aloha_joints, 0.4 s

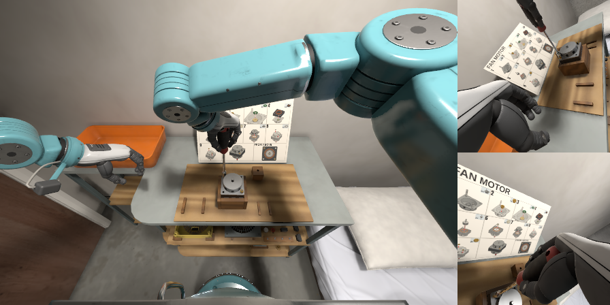R joints 115 -3 -100 91 82 -107 140, 459 14 267, 4 1 -100, 65 -76 2, 18, tips 15 28 123, 23 62 125, 6 61 123. L joints 119 86 -118 130 85 -48 5, 398 287 202, -1 -1 -100, -76 65 0, 31, tips 15 -24 124, 24 -70 125, 6 -70 125. Torso joints 318. Base. Head 0 47. Camera 144 0 573, 68 0 -73, 0 -100 0
[2.078, 1.498, -2.054, 2.274, 1.486, -0.838, 0.092, 0.32, 0.015, -0.024, 0.124, 0.024, -0.070, 0.125, 0.006, -0.070, 0.125, 2.001, -0.058, -1.752, 1.587, 1.437, -1.867, 2.443, 0.19, 0.015, 0.028, 0.123, 0.023, 0.062, 0.125, 0.006, 0.061, 0.123, 0.318, 0.000, 0.000, 0.000, 0.000, 0.823]

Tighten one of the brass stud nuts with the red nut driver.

[2.069, 1.495, -2.061, 2.271, 1.476, -0.828, 0.094, 0.32, 0.015, -0.024, 0.124, 0.024, -0.070, 0.125, 0.006, -0.070, 0.125, 1.994, 0.257, -1.742, 1.950, 1.153, -1.408, 1.735, 0.03, 0.017, 0.042, 0.120, 0.022, 0.054, 0.123, 0.006, 0.056, 0.122, 0.322, 0.000, 0.000, 0.000, 0.002, 0.824]
